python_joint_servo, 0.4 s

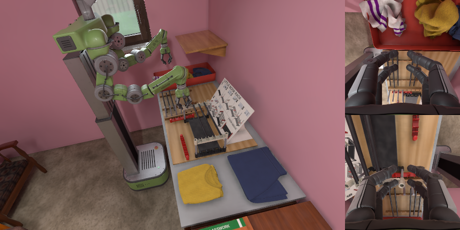R joints -4 -26 78 58 123 142 -52, 464 -179 231, 1 -4 -100, -100 0 -1, 21, tips 18 -18 147, 18 18 147, -18 19 147, -18 -18 147. L joints 36 -7 83 35 122 146 -94, 445 463 292, 0 0 -100, 100 0 0, 18, tips 18 17 147, 18 -17 146, -18 -17 146, -18 17 146. Torso joints 831. Base. Camera 323 -1078 952, 4 75 -66, 98 -17 -13
right.servo_j([-0.070, -0.450, 1.361, 1.014, 2.141, 2.470, -0.903])
right.gripper.move(0.021)
right.move_thumb(0.018, -0.018, 0.147)
right.move_index(0.018, 0.018, 0.147)
right.move_middle(-0.018, 0.019, 0.147)
right.move_ring(-0.018, -0.018, 0.147)
left.servo_j([0.631, -0.117, 1.450, 0.618, 2.129, 2.541, -1.649])
left.gripper.move(0.018)
left.move_thumb(0.018, 0.017, 0.147)
left.move_index(0.018, -0.017, 0.146)
left.move_middle(-0.018, -0.017, 0.146)
left.move_ring(-0.018, 0.017, 0.146)
torso.move(0.831)
base.move(0.000, 0.000, 0.000)

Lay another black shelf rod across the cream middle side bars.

right.servo_j([-0.327, -0.474, 1.294, 1.104, 2.135, 2.503, -0.674])
right.gripper.move(0.019)
right.move_thumb(0.018, -0.017, 0.147)
right.move_index(0.018, 0.017, 0.147)
right.move_middle(-0.018, 0.018, 0.147)
left.servo_j([0.631, -0.116, 1.449, 0.618, 2.130, 2.541, -1.649])
left.move_thumb(0.018, 0.016, 0.146)
